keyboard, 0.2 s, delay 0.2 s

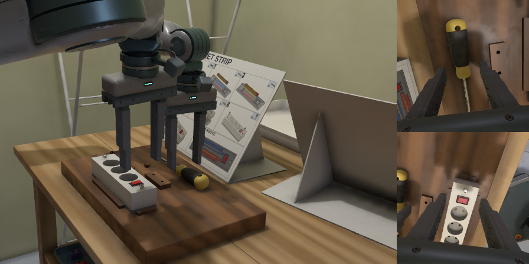R -94 321 779, 0 100 8, -77 5 -64, 56. L -14 386 930, 0 100 -1, -83 0 -55, 56. Base. Camera 463, 1 32 95, 100 -5 0

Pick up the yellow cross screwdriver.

R> a4 r30 w4 i8 q10 l3 L> d1 f4
